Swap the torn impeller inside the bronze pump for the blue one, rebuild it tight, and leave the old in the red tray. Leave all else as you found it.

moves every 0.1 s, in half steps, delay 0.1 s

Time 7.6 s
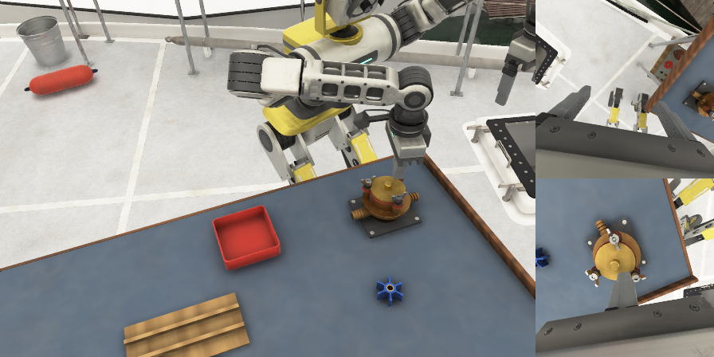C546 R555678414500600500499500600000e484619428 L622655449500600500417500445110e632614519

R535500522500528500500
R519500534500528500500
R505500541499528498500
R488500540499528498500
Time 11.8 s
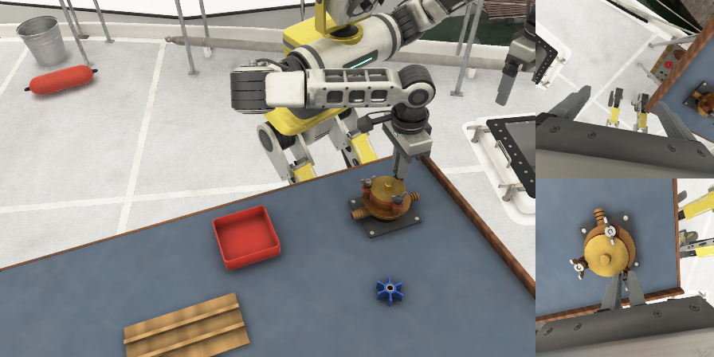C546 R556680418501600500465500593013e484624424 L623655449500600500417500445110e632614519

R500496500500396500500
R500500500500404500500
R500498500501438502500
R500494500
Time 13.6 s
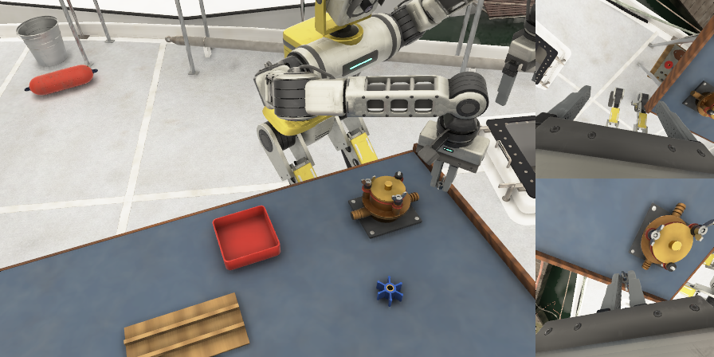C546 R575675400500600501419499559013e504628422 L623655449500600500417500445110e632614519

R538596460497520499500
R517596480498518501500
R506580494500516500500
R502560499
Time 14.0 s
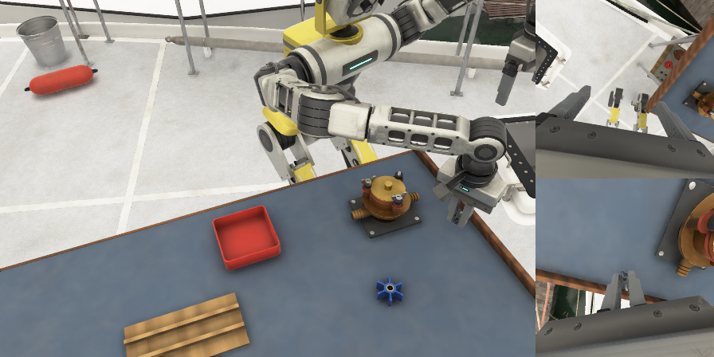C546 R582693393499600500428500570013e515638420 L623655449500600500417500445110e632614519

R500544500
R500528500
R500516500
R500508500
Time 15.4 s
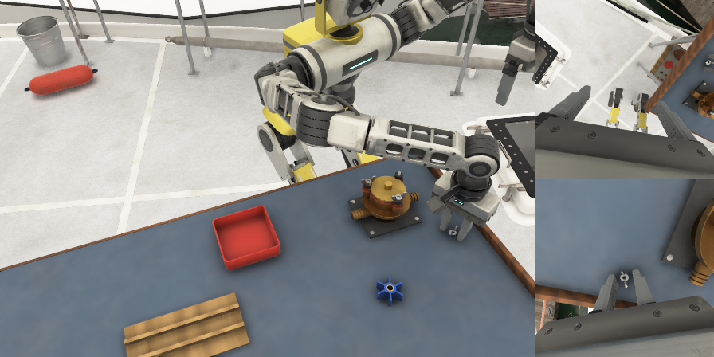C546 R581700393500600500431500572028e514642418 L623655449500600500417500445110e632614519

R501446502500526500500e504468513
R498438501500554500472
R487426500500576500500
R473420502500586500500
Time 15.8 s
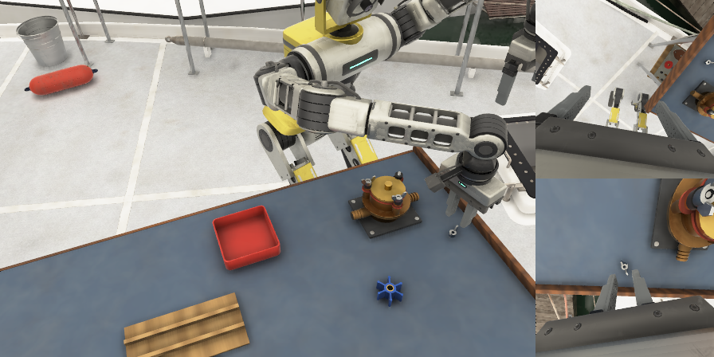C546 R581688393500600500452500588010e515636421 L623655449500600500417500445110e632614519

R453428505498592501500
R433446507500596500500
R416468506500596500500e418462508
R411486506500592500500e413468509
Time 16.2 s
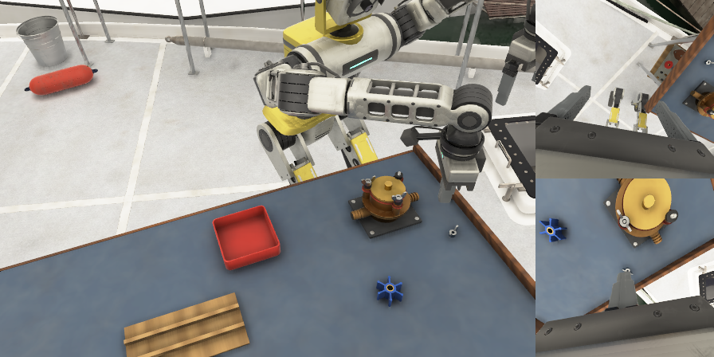C546 R572675394500600500510500600000e506627423 L623655449500600500417500445110e632614519

R421496509502582499500
R437502506502568499500
R463520503501542502500
R490534501
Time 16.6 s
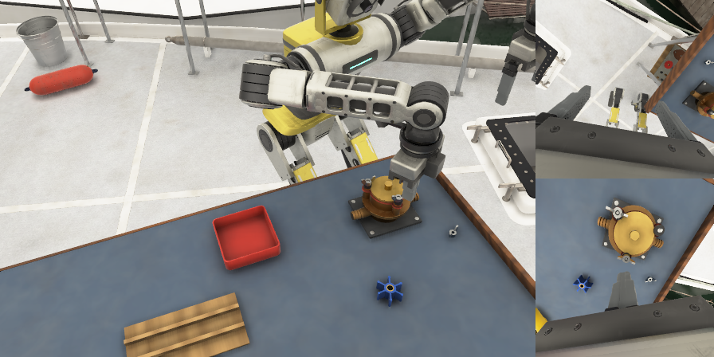C546 R554673395501600500568500574000e489622425 L623655449500600500417500445110e632614519

R500528500
hold
hold
hold
hold
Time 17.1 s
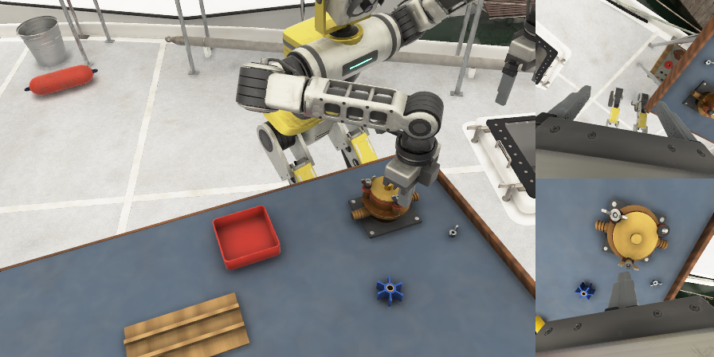C546 R554678395500600500570500572000e488624424 L623655449500600500417500445110e632614519

R514500512
R524500524
R517500534
R500500538
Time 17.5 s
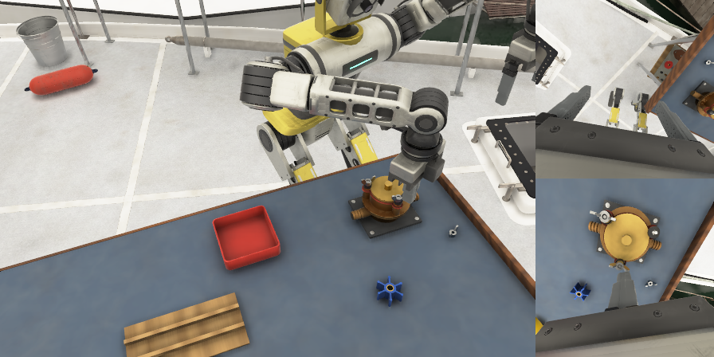C546 R557678399500600500569500572000e489623424 L623655449500600500417500445110e632614519

R484500541
R473498532e465492509
R463498514e463496508
R460500494
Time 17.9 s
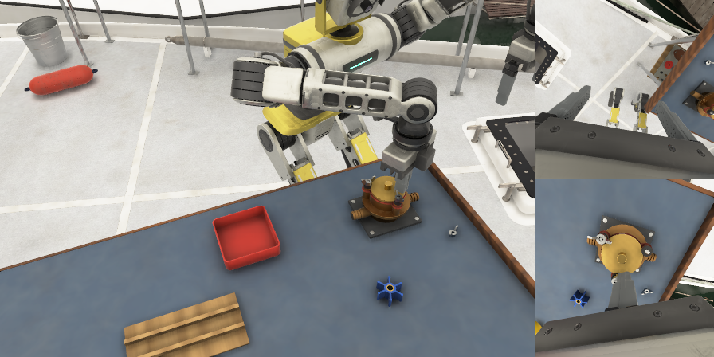C546 R553678405500600499569500572000e485622426 L623655449500600500417500445110e632614519

R467500477e474518492
R476500466e487524485
R495500459
R515500462
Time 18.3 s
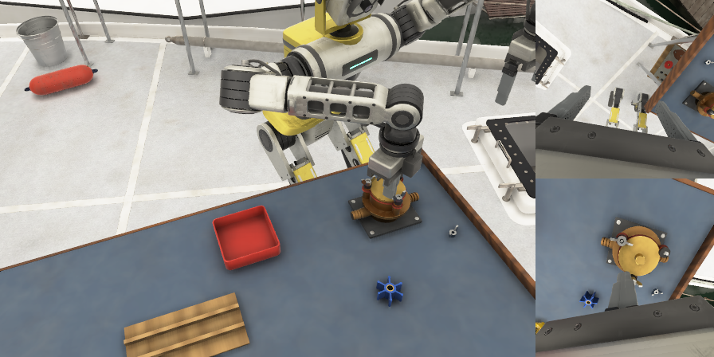C546 R548678400500600500569500572000e479624425 L622655449500600500417500445110e632614519

R529500474
R539502485
R540500506
R533500523
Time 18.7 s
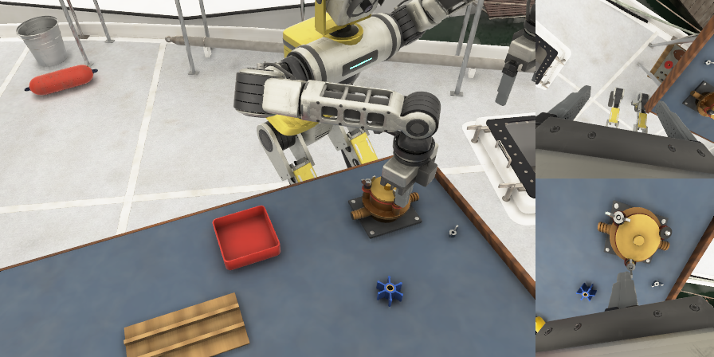C546 R554678396500600500569500572000e486625423 L623655449500600500417500445110e632614519

R520498536
R505498541
R486498536
R471500528
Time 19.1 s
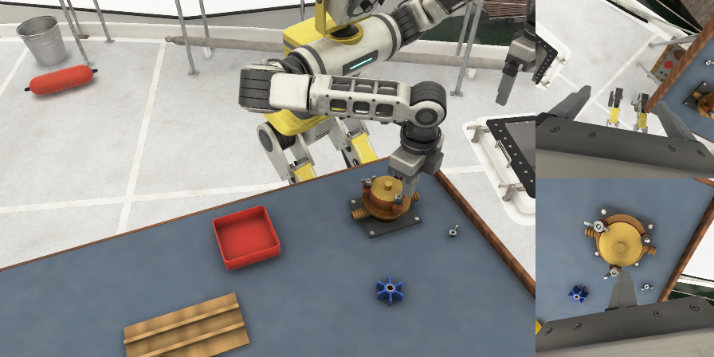C546 R557678402500600499569501572000e488624424 L623655449500600500417500445110e632614519

R463500514
R461500496
R467500477
R476500464
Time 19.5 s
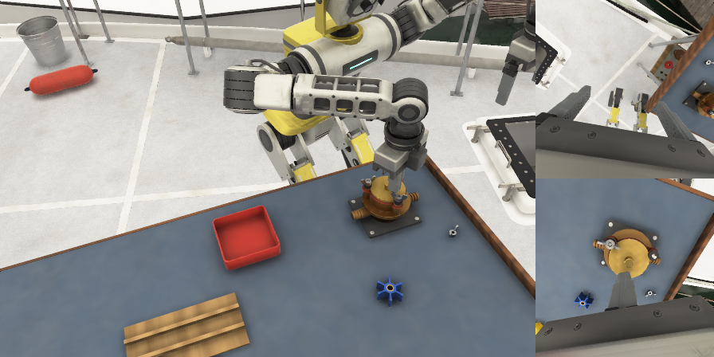C546 R550678404500600500569500572000e481624424 L623655449500600500417500445110e632614519

R493502460
R513502462e524500496
R529500474
R539500485
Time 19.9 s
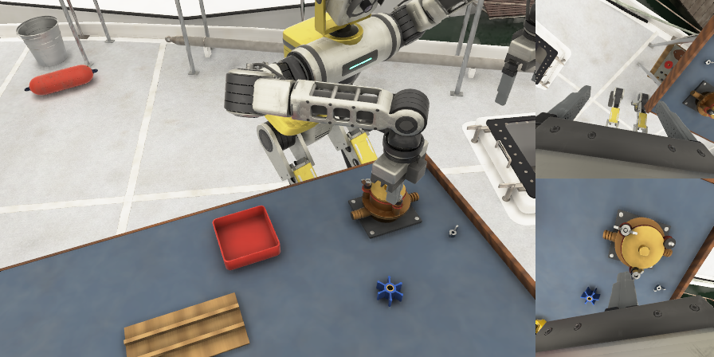C546 R549678397500600500570500572000e482626424 L623655449500600500417500445110e632614519

R540500506
R535500522
R522498535
R505498541
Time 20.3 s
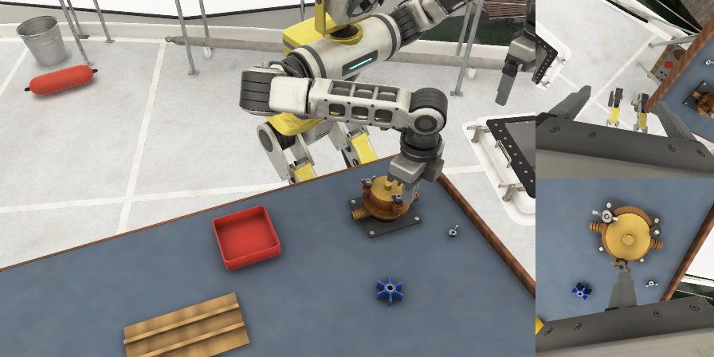C546 R557678398500600500569500572000e489625423 L623655449500600500417500445110e632614519

R485498537
R471500528
R463500514
R461500496
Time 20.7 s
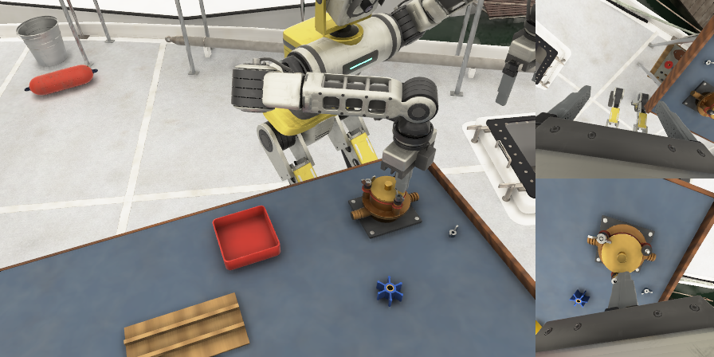C546 R553677405500600500569500572000e485624424 L623655449500600500417500445110e632614519

R467500477
R476500466
R493502460e508502498
R513502462e524498496
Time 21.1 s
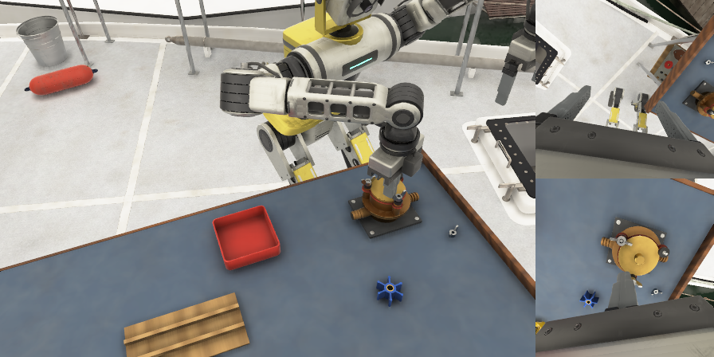C546 R548677400500600500569500572000e479626424 L623655449500600500417500445110e632614519

R529500472
R536498482
R525486494
R511474501
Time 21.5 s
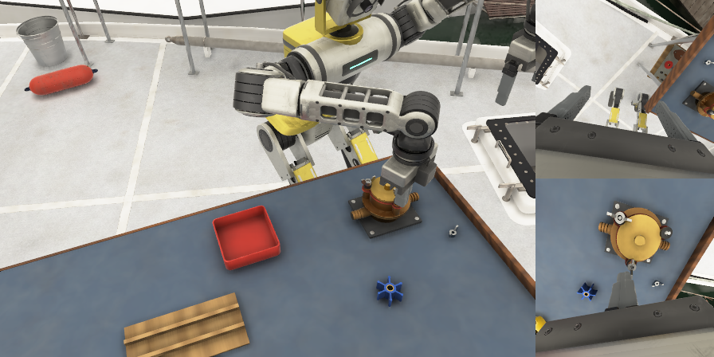C546 R553677395500600500569500572000e486625423 L623655449500600500417500445110e632614519

R499478511
R494490521500500500528
R493496523
R494496521
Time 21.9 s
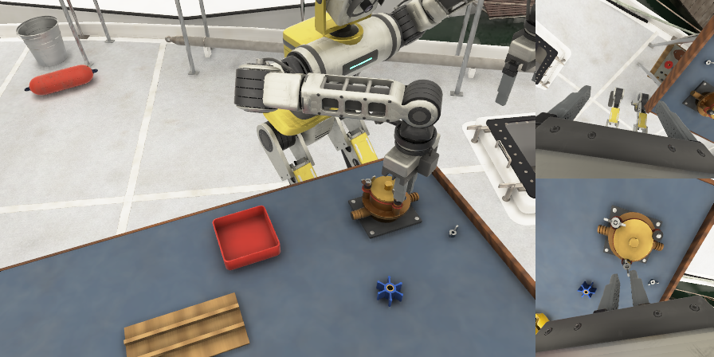C546 R553673398500600500569500572028e486624424 L623655449500600500417500445110e632614519

R498498513
R500500506
hold
hold
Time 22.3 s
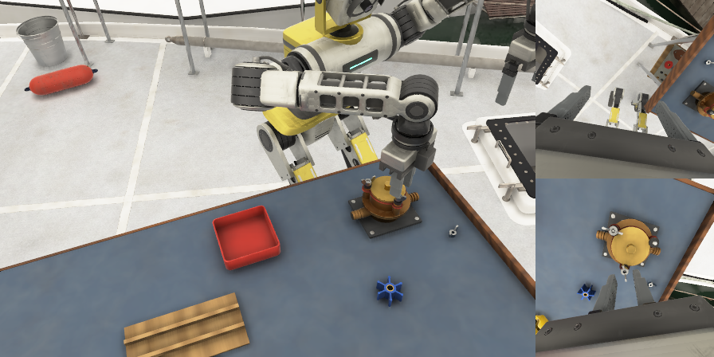C546 R552673401500600500569500572028e485623425 L623655449500600500417500445110e632614519

hold
R499506498500506500500
R499516498500512500500
R500530500500510500500
R500538500
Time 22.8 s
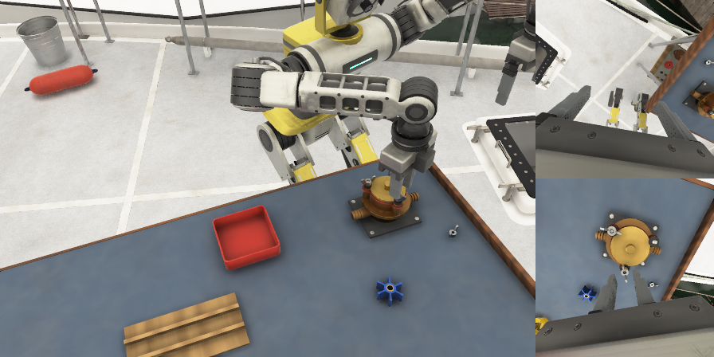C546 R552675400500600500572500569028e485624424 L623655449500600500417500445110e632614519

R500528500
R500510500500500500472
hold
hold
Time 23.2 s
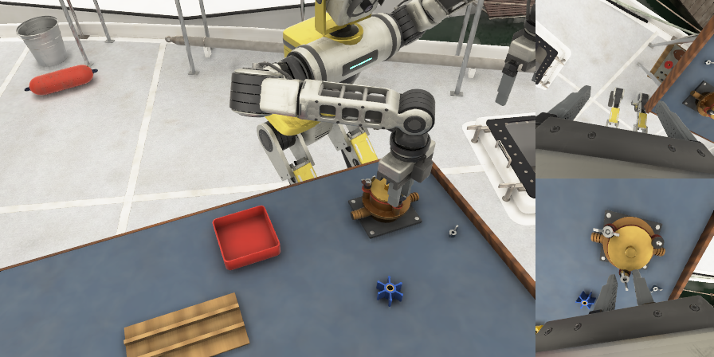C546 R552680400500600500574500568014e484625423 L623655449500600500417500445110e632614519

hold
R500498500500492500500
R500498500500456500500
R500498500500418500500e496510495
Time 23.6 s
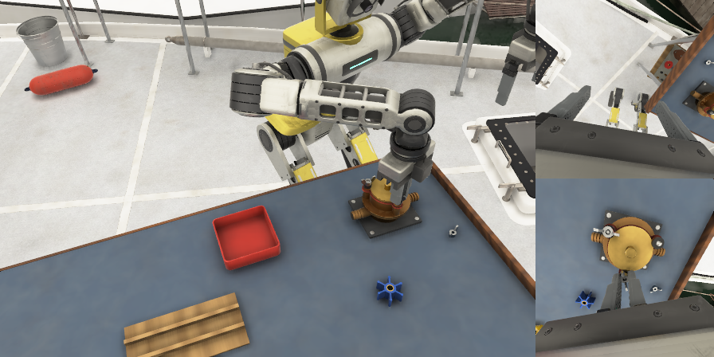C546 R552680400500600500572500569013e484625423 L623655449500600500417500445110e632614519

R500498500500400500500
R500498500500396500500
R500498500500394500500
R500496500500394500500e498512494
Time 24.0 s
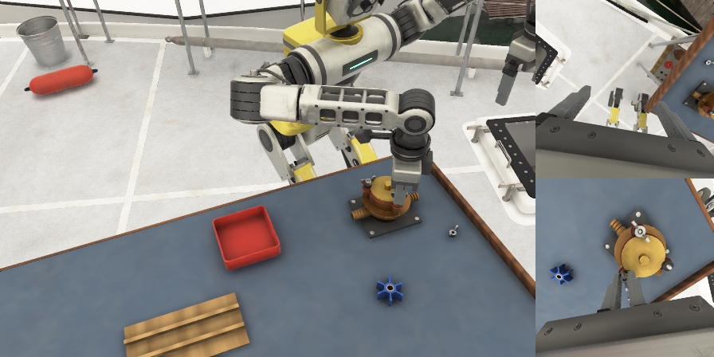C546 R553680400500600500514500599013e484629421 L623655449500600500417500445110e632614519

R500496500500394500500
R500496500500394500500
R500496500500394500500e500512494
R500500500500402500500
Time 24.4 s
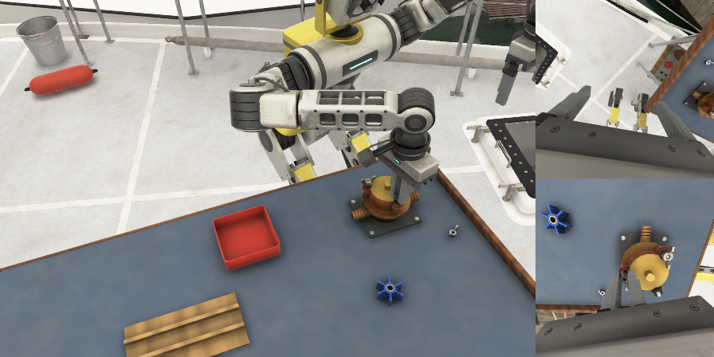C546 R553680400500600500448501585013e483632420 L623655449500600500417500445110e632614519

R500498500500438500500
R500496500
R500494500
R500496500500500500500
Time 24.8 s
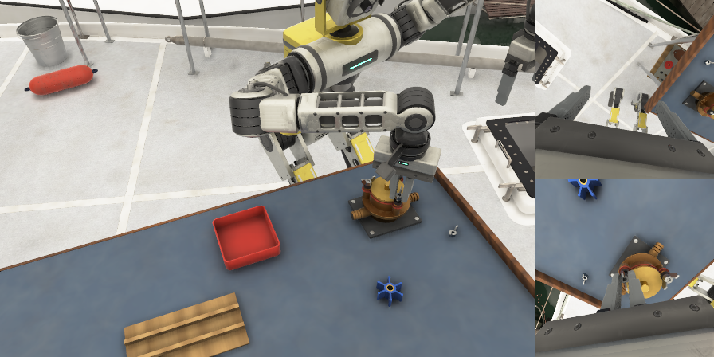C546 R552679400500600500410500544013e483634419 L623655449500600500417500445110e632614519

hold
hold
R500492500
R497482497
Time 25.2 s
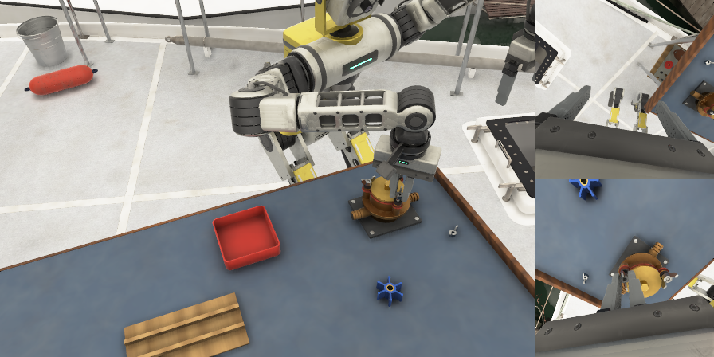C546 R552678400500600500410500544013e483633419 L623655449500600500417500445110e632614519

R478474478500508500500
R455476453500516500500
R432492425500522500500e465506503
R419516411500526500500e460516500
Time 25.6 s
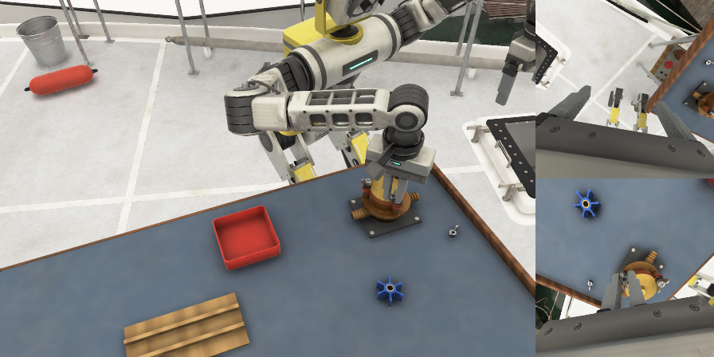C546 R546674394501600500414500551013e481633420 L623655449500600500417500445110e632614519

R426558421500528500500
R445594442501526502500
R471604469499524503500
R490592489498520501500
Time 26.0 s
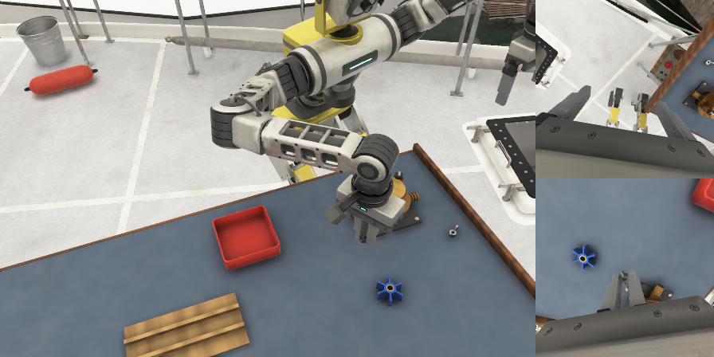C546 R532688379500600501425499567013e473639419 L623655449500600500417500445110e632614519

R497568499
R500548500500504500500
R501528502
R501516502
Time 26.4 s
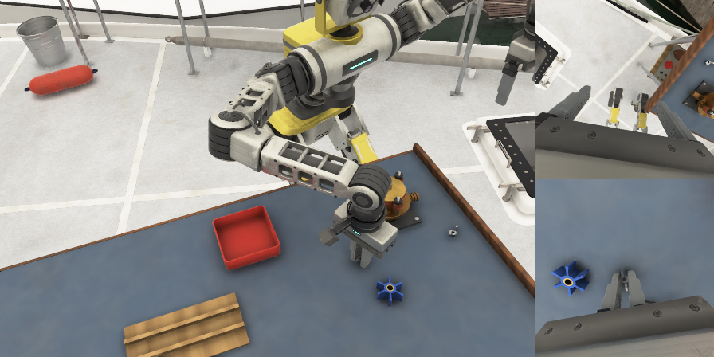C546 R531701378500600500431500572013e471645417 L623655449500600500417500445110e632614519

hold
R500502500500500500515
hold
hold
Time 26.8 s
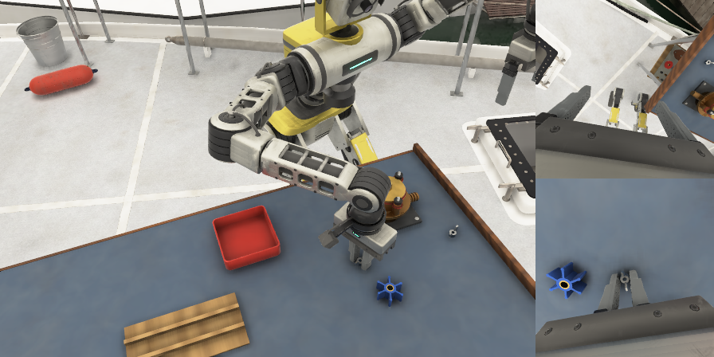C546 R531703378500600500430500572028e471646417 L623655449500600500417500445110e632614519

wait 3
R500492500
R500482500
R502468499e505484503
R502456499500504500500e504480505
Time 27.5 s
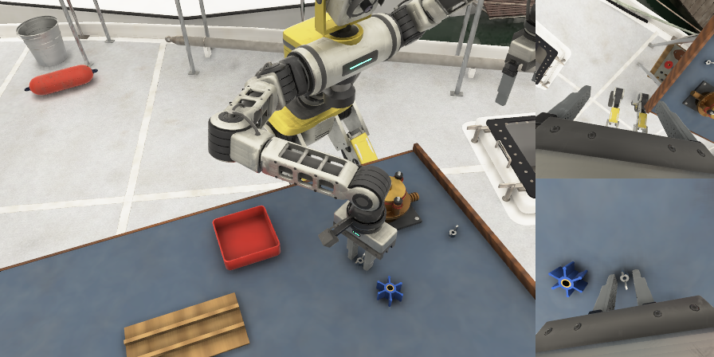C546 R531701378500600500430500572028e471646417 L623655449500600500417500445110e632614519

R500444500500526500500e504474507
R501434502500554500472e507470508
R505422515500576500500e508464512
R510416530500586500500e505460515
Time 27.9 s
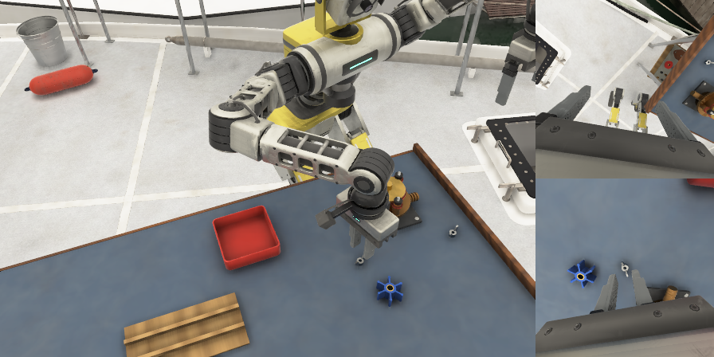C546 R532689378500600500446500584010e472640419 L623655449500600500417500445110e632614519

R515428554500594500500e499462517
R522448575500596500500e495464518
R526474586500596500500e492470520
R527490590502592499500e493474517
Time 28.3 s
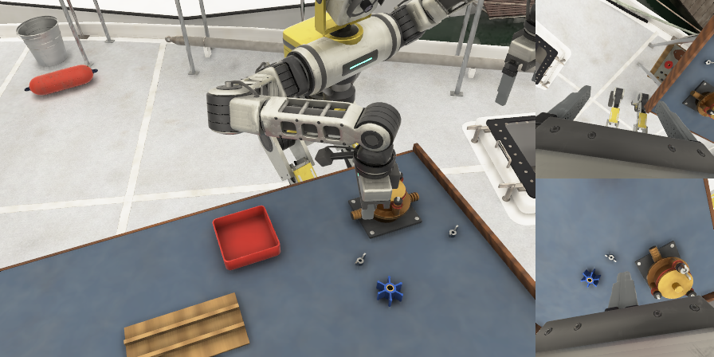C546 R534675387500600500501500600000e472632422 L623655449500600500417500445110e632614519

R525498582502584499500e497476516
R519502565502570499500
R512520538500542500500
R504534513
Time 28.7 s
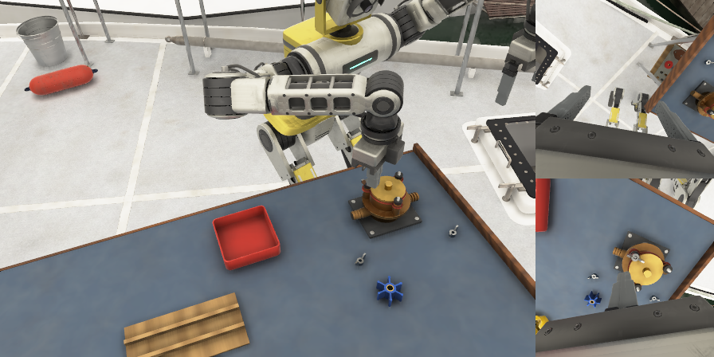C546 R540673406500600500565500576000e471627426 L623655449500600500417500445110e632614519

R500528500
hold
hold
hold
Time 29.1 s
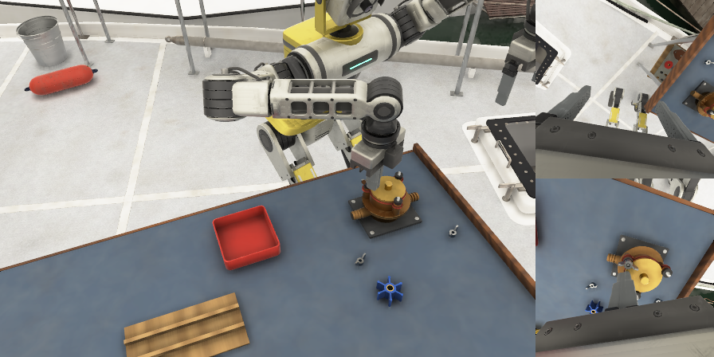C546 R541678408500600500570500572000e471628425 L623655449500600500417500445110e632614519

hold
R513500513
R523500524
R517500534
R502498539
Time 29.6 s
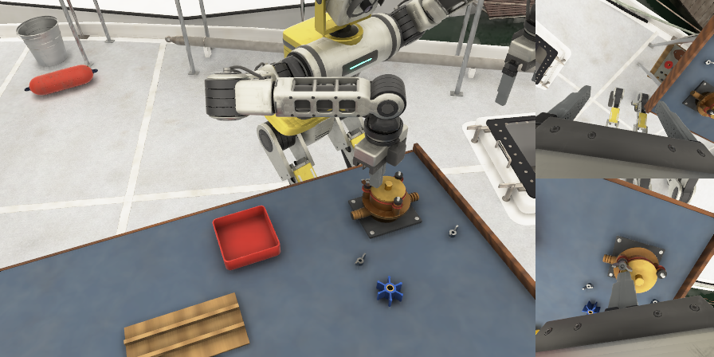C546 R543678410500600500569500572000e472627425 L623655449500600500417500445110e632614519

R483498539
R470498531502500499500
R462500512e463506510
R462500493
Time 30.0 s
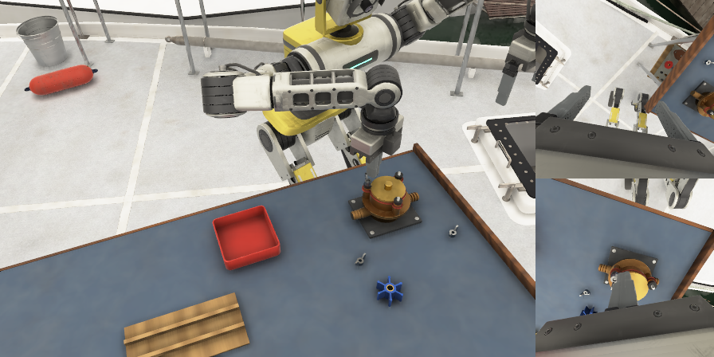C546 R541678417500600500569500572000e469627426 L623655449500600500417500445110e632614519

R467500477
R476500466
R497502459
R515500462
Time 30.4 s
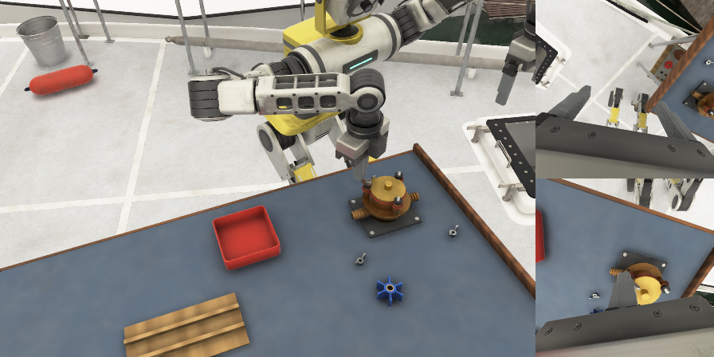C546 R534678414501600500569499572000e463630427 L623655449500600500417500445110e632614519

R529500474
R540500487
R540500506
R533500523
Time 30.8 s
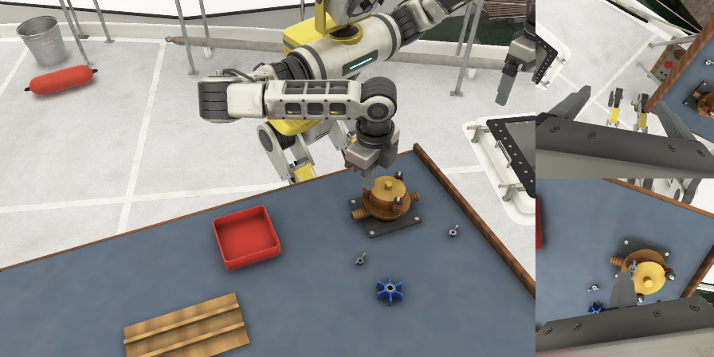C546 R539678408500600500569500572000e469629425 L623655449500600500417500445110e632614519

R520498536
R505498541
R485500537e480494511
R471500528
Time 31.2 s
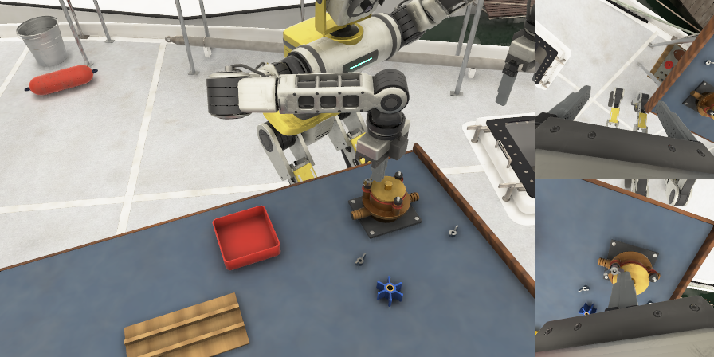C546 R544678413500600500569500572000e472627425 L623655449500600500417500445110e632614519

R462500512
R460500494
R467500477
R476500466
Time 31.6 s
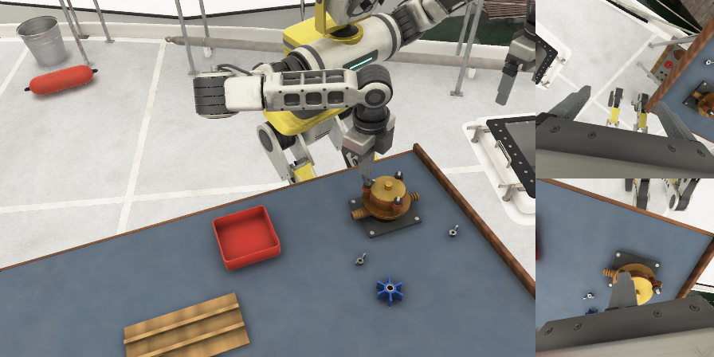C546 R538678417501600500569500572000e465628427 L623655449500600500417500445110e632614519

R495500459
R513500462
R529500474
R539500485
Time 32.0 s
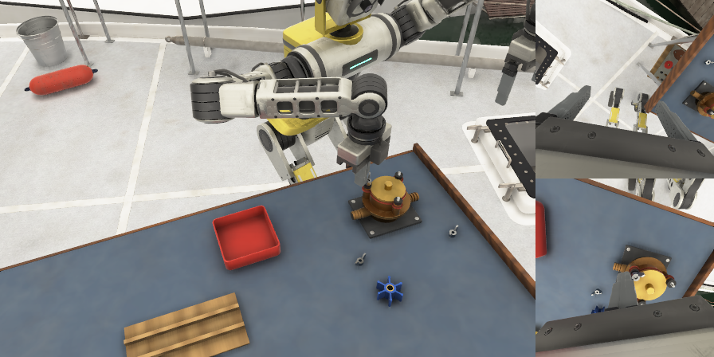C546 R535678410500600501569500572000e465630426 L623655449500600500417500445110e632614519

R540500506
R533500523e526482502
R522500535
R505498541
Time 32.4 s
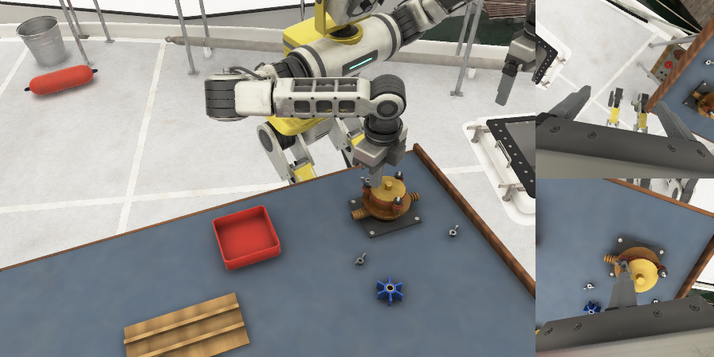C546 R543678410500600500569500572000e472627425 L623655449500600500417500445110e632614519

R486498536
R471500528
R463500514
R461500496
